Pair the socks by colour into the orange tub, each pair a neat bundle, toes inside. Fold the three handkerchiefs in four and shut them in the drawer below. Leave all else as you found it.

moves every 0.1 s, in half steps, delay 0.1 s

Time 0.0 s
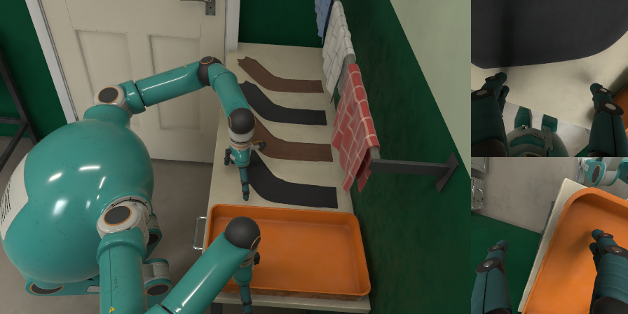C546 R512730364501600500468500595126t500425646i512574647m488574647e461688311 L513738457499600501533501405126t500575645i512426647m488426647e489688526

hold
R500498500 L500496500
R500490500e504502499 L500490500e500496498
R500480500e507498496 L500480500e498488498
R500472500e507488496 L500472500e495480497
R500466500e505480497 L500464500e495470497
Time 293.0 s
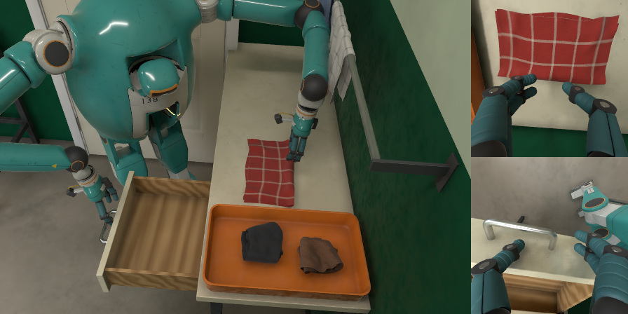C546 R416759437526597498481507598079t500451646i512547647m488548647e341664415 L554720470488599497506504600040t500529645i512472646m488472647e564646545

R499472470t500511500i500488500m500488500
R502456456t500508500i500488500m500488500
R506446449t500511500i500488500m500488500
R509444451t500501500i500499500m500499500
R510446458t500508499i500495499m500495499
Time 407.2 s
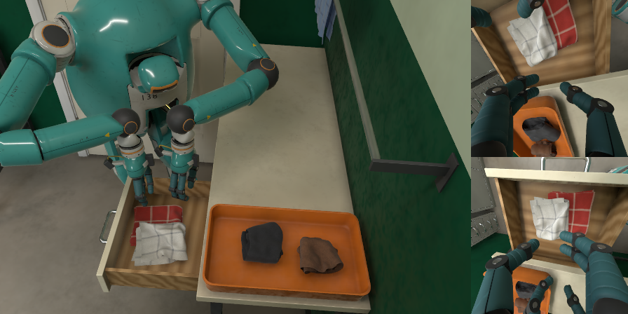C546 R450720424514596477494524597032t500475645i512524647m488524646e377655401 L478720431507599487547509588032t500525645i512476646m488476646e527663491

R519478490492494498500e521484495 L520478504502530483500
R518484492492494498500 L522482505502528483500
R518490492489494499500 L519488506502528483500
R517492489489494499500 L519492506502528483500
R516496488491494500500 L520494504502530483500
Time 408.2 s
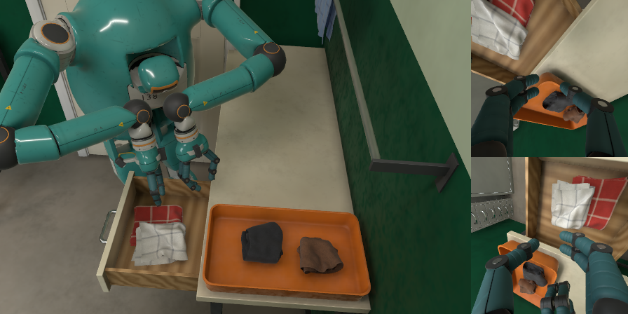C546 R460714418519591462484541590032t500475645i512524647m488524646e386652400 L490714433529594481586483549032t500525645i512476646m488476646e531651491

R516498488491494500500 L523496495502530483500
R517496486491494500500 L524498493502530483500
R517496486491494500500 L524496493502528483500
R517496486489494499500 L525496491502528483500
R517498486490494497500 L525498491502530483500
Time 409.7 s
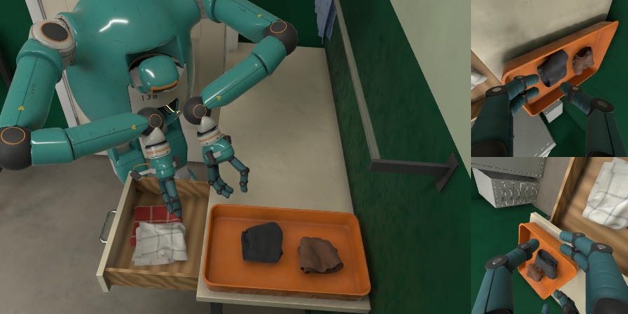C546 R473711405529577444472563572032t500475645i512524647m488524646e393652400 L512711423545577454576440474032t500525645i512476646m488476646e538638496

R513498480489494499500 L529498480502528485500
R513498480490494497500 L529498477502528485500
R513500480492494498500 L530500475502530483500
R512502479491494500500 L531500476502530483500
R512500479491494500500 L530500475502528483500
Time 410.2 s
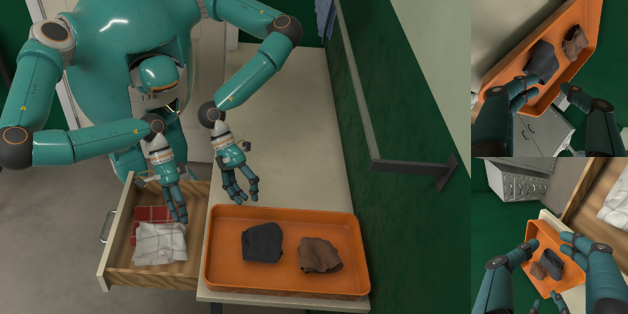C546 R477711398534571439468570564032t500475645i512524647m488524646e394652400 L521711415541571443553430451032t500525645i512476646m488476646e541635499

R512500482492496498500 L526500478502526485500
R510500482492496498500 L524500481501522487500
R507500488494496499500 L519498486500516491500
R505500491 L513500489501512494500
L506500494
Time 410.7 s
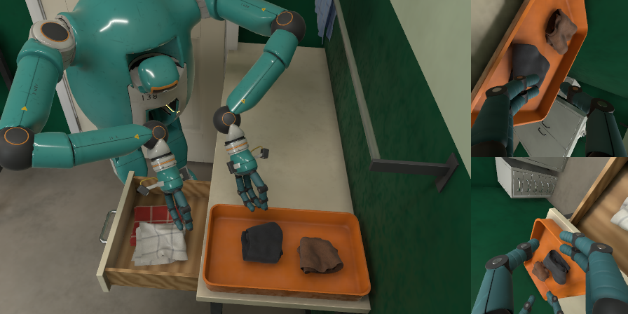C546 R480711395537567436467574558032t500475645i512524647m488524646e394653400 L526711411538568437536426443032t500525645i512476646m488476646e542634500

L501500498498502499500
hold
hold
B500500501
B498499505
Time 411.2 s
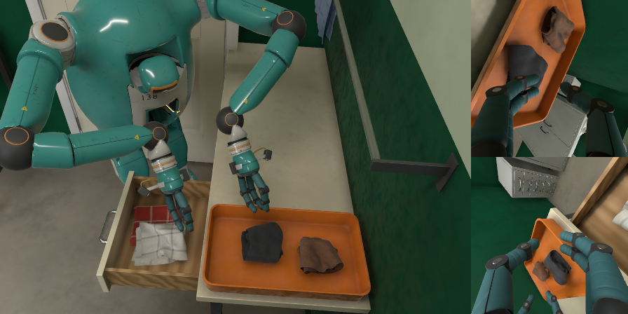C546 R480711394537567436467574558032t500475645i512524647m488524646e394653400 L527711410538567436534426442032t500525645i512476646m488476646e542634501

B496498513
B494497523
B492496533
B489495542
B487493550
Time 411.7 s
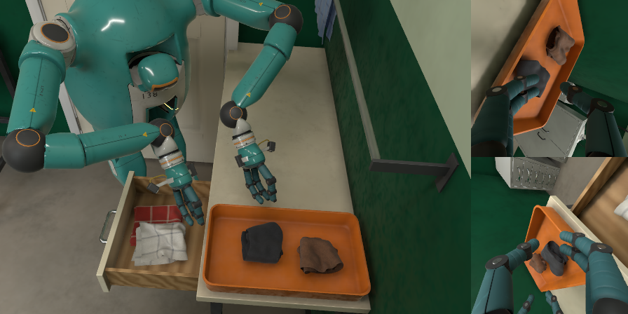C546 R489711402543567440461574555032t500475645i512524647m488524646e403653398 L534711422544567440539426446032t500525645i512476646m488476646e540634514

B485492557
B484491564
B483490569
B481490573
B480490576
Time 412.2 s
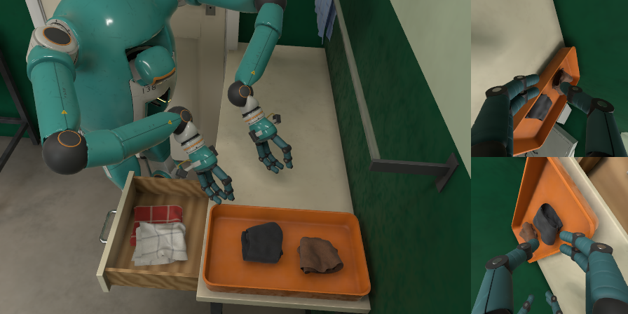C546 R509711426558567454447574542032t500475645i512524647m488524646e425653399 L547711458559567454553426459032t500525645i512476646m488476646e529634545

B480489578
B480489579
B481489578
B481489576
B481489573
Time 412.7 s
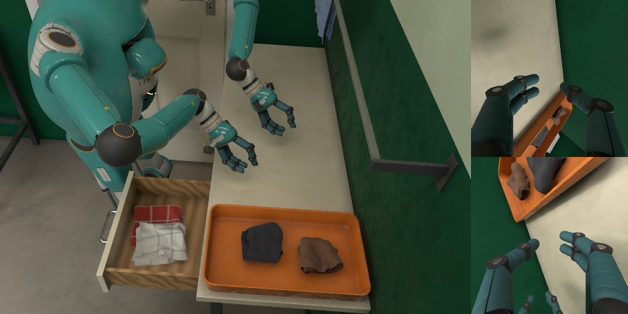C546 R523711457569567473437574524032t500475645i512524647m488524646e450653406 L549711499570567474563426477032t500525645i512476646m488476646e506634577

B482490569
B484491565
B486492558
B487494551
B489495543
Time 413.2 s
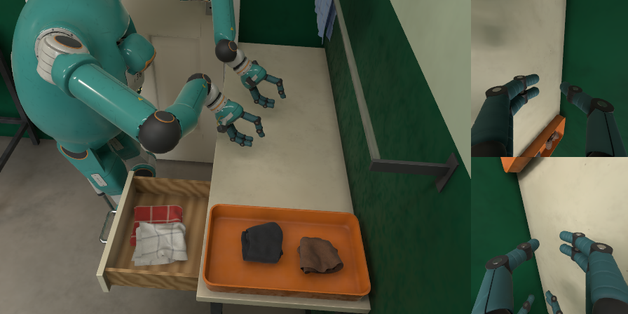C546 R526711481573567489434574510032t500475645i512524647m488524646e468653417 L543711527574567489566426490032t500525645i512476646m488476646e482634596

B491496534
B494497525
B496498515
B498499506
hold
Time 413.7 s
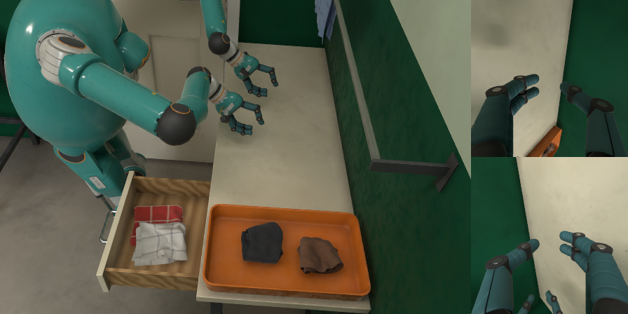C546 R526711490574567495433574505032t500475645i512524647m488524646e474653422 L539711538574567495567426496032t500525645i512476646m488476646e473634602

hold
hold
E501497
E506481
E516452
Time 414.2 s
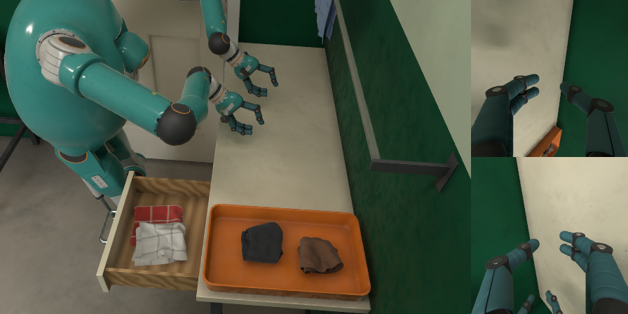C546 R526711490574567495433574505032t500475645i512524647m488524646e474653422 L539711538574567495567426496032t500525645i512476646m488476646e473634601

E526422
E532404
E531406
E523430
hold
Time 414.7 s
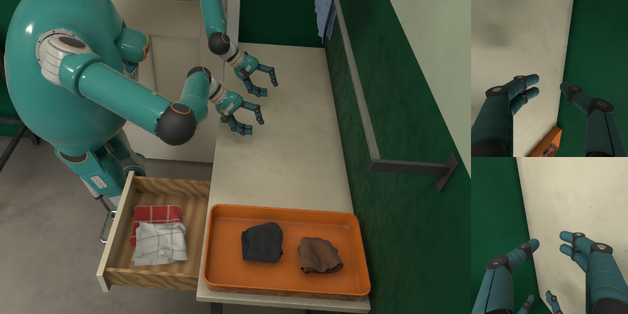C546 R526711490574567495433574505032t500475645i512524647m488524646e474653422 L539711538574567495567426496032t500525645i512476646m488476646e473634601

hold
hold
hold
hold
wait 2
R506496505499500494500 L503496506499500494500
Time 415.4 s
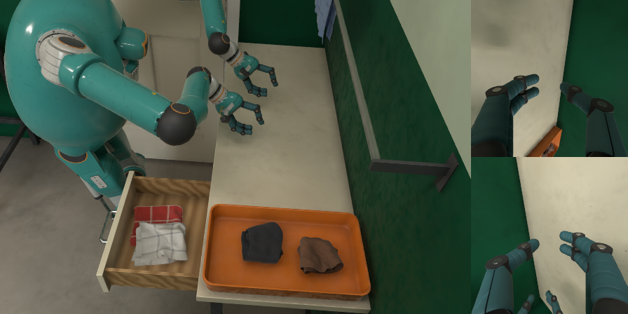C546 R526711490574567495433574505032t500475645i512524647m488524646e474653422 L539711538575566495566425496032t500525645i512476646m488476646e473634601

R511492509499500486500 L509490511499500486500
R519486514500500476500 L514486519500500476500
R525482516499500470500 L518480526499500470500
R524480520497500468500 L518478528497500470500
R524478522497500468500 L519476530497498468500
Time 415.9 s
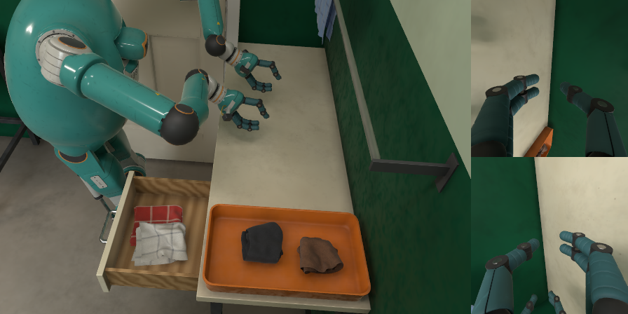C546 R532706494587549494451587503032t500475645i512524647m488524646e475657427 L543706543587549494549413497032t500525645i512476646m488476646e471638607

R526478524499500468500 L519476530499498468500
R526478526499498468500 L519474530499500468500
R526476526499498468500 L521472532497500468500
R528474529497500468500 L521474534497500468500
R528474529497500468500 L519472536499500468500
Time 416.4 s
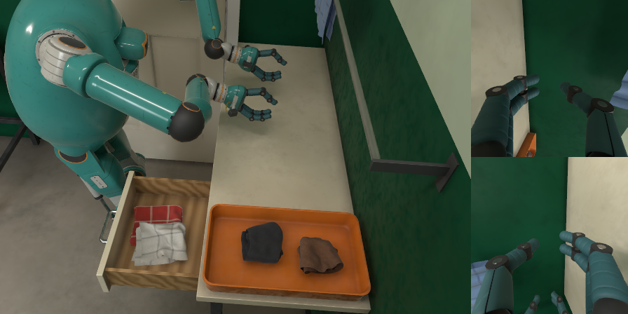C546 R540698502598517494483599501032t500475645i512524647m488524646e478662435 L550697553598517494517401499032t500525645i512476646m488476646e469644613

R528474529499500468500 L519472538499500468500
R528474529499500468500 L521472536497500468500e493518511
R527472532499498468500 L521472536497500468500e495516508
R527470532499498468500 L521468540499498468500
R527470534499500468500 L520468542499498468500
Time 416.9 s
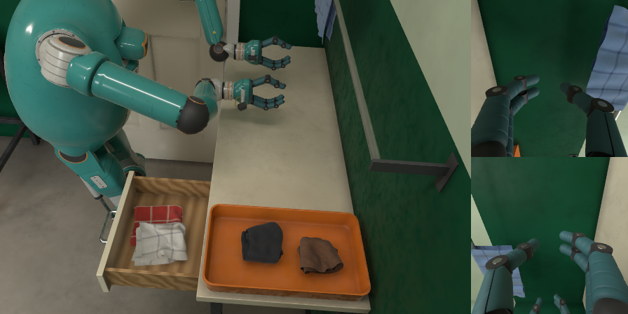C546 R547690510599489494511599500032t500475645i512524647m488524646e480665446 L555689562599490494490401500032t500525645i512476646m488476646e467649617

R529468537497500468500 L520466544497500466500
R529468541497500468500 L520466546497500468500
R528466543499500470500 L520464546499500468500
R528464543499500470500e502502564 L520462548499500468500
R528464545499500468500 L520462548497500468500
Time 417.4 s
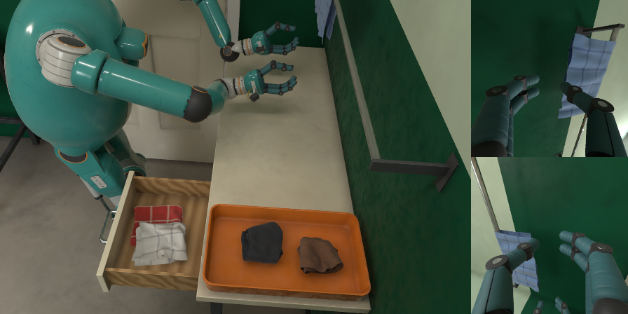C546 R555680521591459494540591497032t500475645i512524647m488524646e481668463 L560678575591459494460409502032t500525645i512476646m488476646e465654618

R528462545499500468500 L520462550497500468500
R526468542498500472500 L520466546498500472500
R523470536498500476500 L517468540498500476500
R518476528497500484500 L511476531498498482500
R512482519499500490500 L508484523499498488500
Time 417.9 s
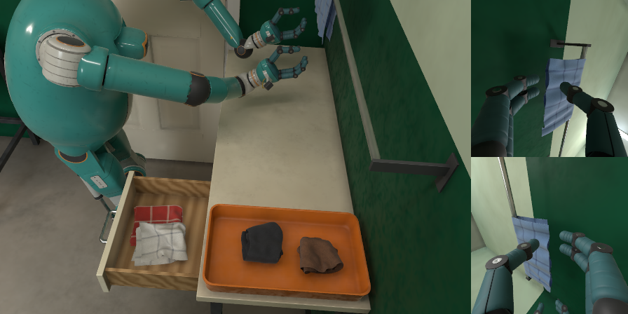C546 R561671532578438495562578496032t500475645i512524647m488524646e478671481 L565669587578438496438422504032t500525645i512476646m488476646e466659615

R505492510501500494500 L503492510501500494500
R502498502
hold
hold
R508498501 L508498499
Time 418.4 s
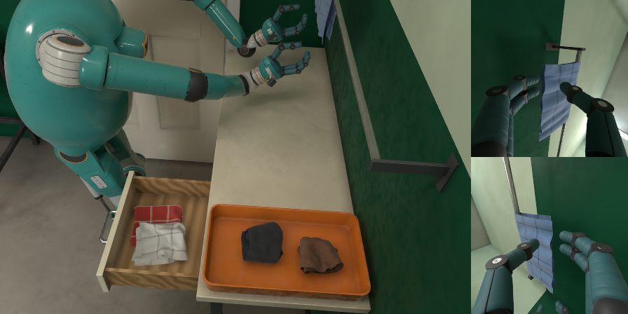C546 R562669533577436495564577496032t500475645i512524647m488524646e477671484 L565668588577436495436423504032t500525645i512476646m488476646e466660615

R516496501 L516494499
R522492500 L522490498e510498479
R528486498 L526488496e510496475
R528484500 L526484496
R526484500 L524484498
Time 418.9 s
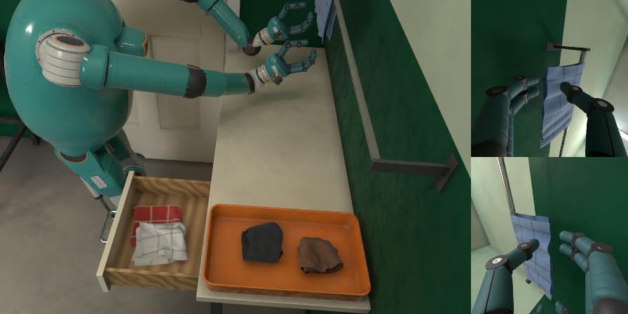C546 R569666533576436495564577496032t500475645i512524647m488524646e476671489 L572664588576436495436423504032t500525645i512476646m488476646e468659609

R522480502 L520480500
R518480500 L516480499
R512486499 L510484499
R508490499 L506490499
hold
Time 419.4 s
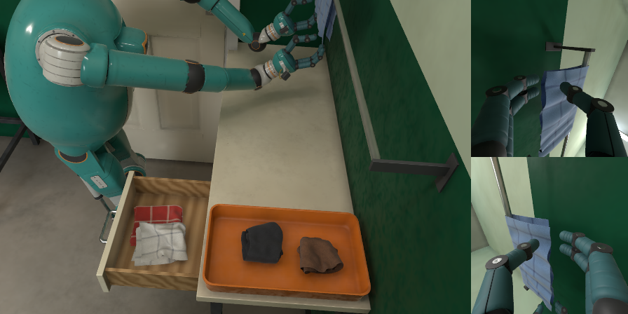C546 R572662533577436495564577496032t500475645i512524647m488524646e475669492 L575660587577436495436423504032t500525645i512476646m488476646e469658607

R502498500 L502498500
hold
hold
R500496500 L498496500
R500490500 L498492500
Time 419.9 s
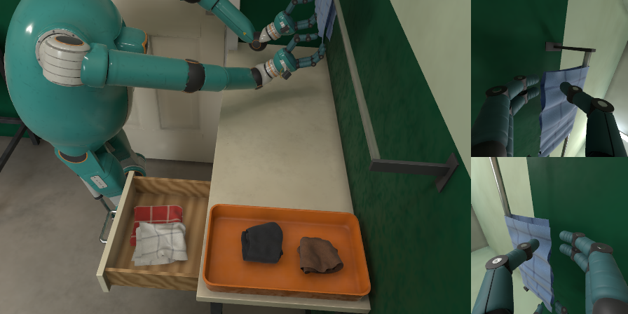C546 R573661533577436495564577496032t500475645i512524647m488524646e475669492 L575659587577436496436423504032t500525645i512476646m488476646e469658607

R500484500 L498486500
R500480500 L498484500
R500480498 L500484500
R500484500 L500486500
R502488500 L500490500
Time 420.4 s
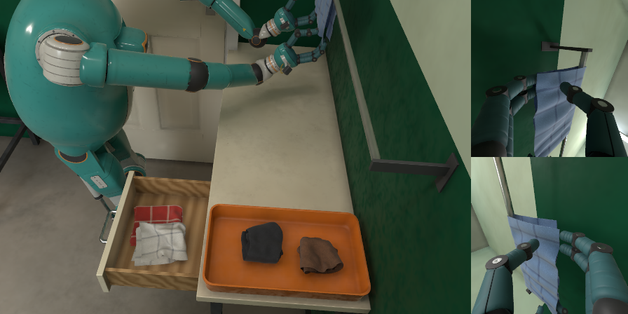C546 R573657533577436495564577496032t500475645i512524647m488524646e478665488 L575656587577436496436423504032t500525645i512476646m488476646e469655610

R500490500 L500494500
R500496500 L500496500
L500498500
hold
hold
R500508500
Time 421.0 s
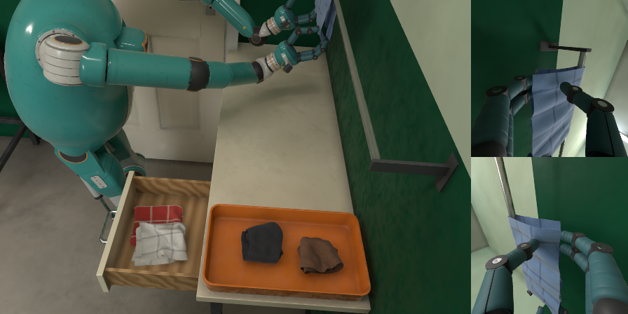C546 R573656533577436495564577496032t500475645i512524647m488524646e478665488 L575655587577436495436423504032t500525645i512476646m488476646e469654610

R500516500
R500520500
R502518498
R506516499
R508512499
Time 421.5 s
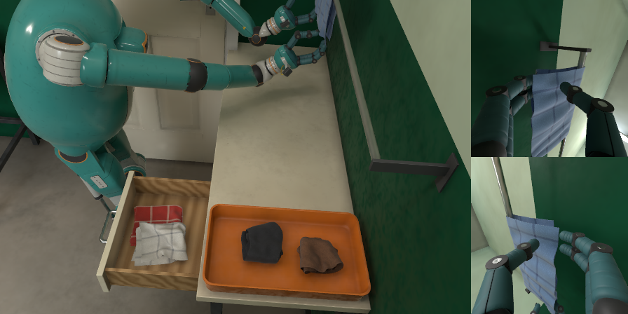C546 R573660532577436495564577496032t500475645i512524647m488524646e476668492 L575655587577436495436423504032t500525645i512476646m488476646e469654610

R506502499
R504494498
R504486498
R502482500
R500480500
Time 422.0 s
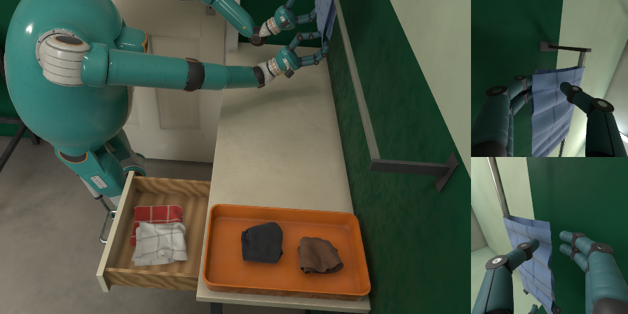C546 R575658532577436495564577496032t500475645i512524647m488524646e476667492 L575655587577436495436423504032t500525645i512476646m488476646e469654610

R498484500
R498490500
R500496500
hold
hold
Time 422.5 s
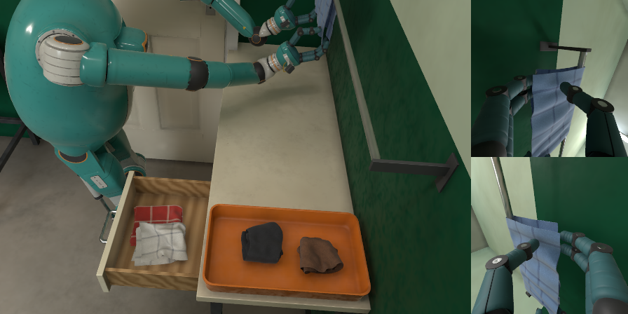C546 R574656532577436495564577496032t500475645i512524647m488524646e478665489 L575655587577436495436423504032t500525645i512476646m488476646e469654610

R498500500t500504500i500496500m500496500 Lt500496500i500504500m500504500
R496500500t500505500i500495500m500495500 Lm500505500
R496498500t500505500i500495500 Lt500496500i500504500
R496498502t500505500i500495500m500495500 Lt500496500i500505500m500505500
R496498502t500505500i500495500m500495500 Lt500496500m500505500
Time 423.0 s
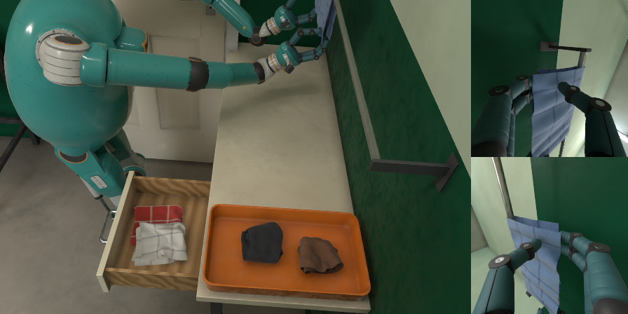C546 R573655532577436495564577496021t500481645i512518647m488519646e478665488 L575655587577436495436423504023t500520645i512481646m488481646e469654610

R496498500t500505500i500495500m500495500 L500502500t500496500i500505500m500505500
R496498500t500505500i500495500m500495500 Lt500496500i500505500m500505500
Rt500505500i500495500m500495500 Lt500496500i500505500m500505500
R498498500t500505500i500495500m500495500 Lt500496500i500505500m500505500
Rt500505500i500495500m500495500 Lt500496500i500505500m500505500
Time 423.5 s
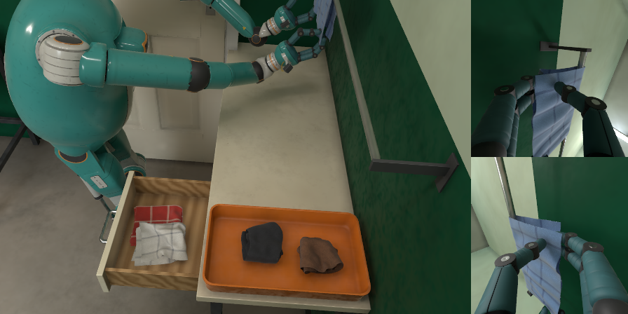C546 R573655532577436495564577496007t500488645i512512647m488512647e479664486 L575655587577436495436423504010t500515645i512487646m488488647e469654610

Rt500505500i500495500m500495500 Lt500496500i500505500m500505500
Rt500505500i500494500m500495500 Lt500496500i500505500m500505500
Rt500505500i500494500m500495500 Lt500496500i500505500m500505500
Rt500505500i500494500m500495500 Lt500496500i500505500m500505500
Rt500505499i500494499m500494499 Lt500496500i500505500m500505500
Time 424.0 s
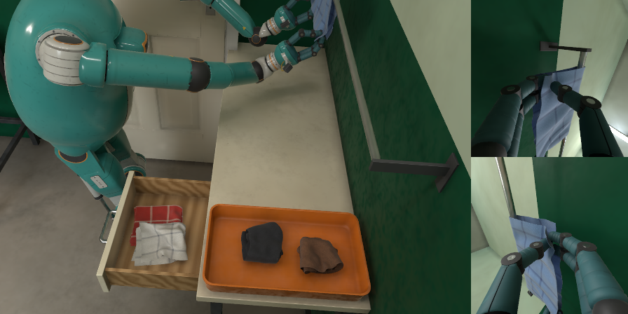C546 R573655532577436495564577496000t500494647i512506648m488506647e479664486 L575655587577436495436423504000t500509646i512494647m488495647e469654610

Rt500507497i500493497m500495498 Lt500495500i500506500m500505500
Rt500516492i500486493m500488494 Lt500494499
Rt500523487i500481490m500482491 Lt500494497i500506497m500506497
Rt500525485i500480489m500481490 Lt500485493i500513494m500513494
Lt500477487i500519490m500519490
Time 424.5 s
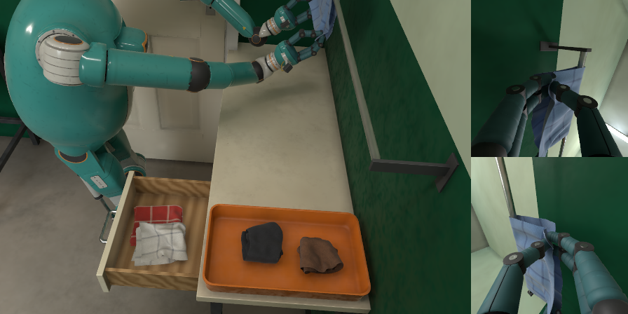C546 R573655532577436495564577496000t500495646i512504647m488503647e479664486 L575655587577436495436423504000t500508646i512496648m488497648e469654610

Lt500475486i500520489m500520489
Rt500523486
hold
hold
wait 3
R492504495500500502500 L492502495500500502500
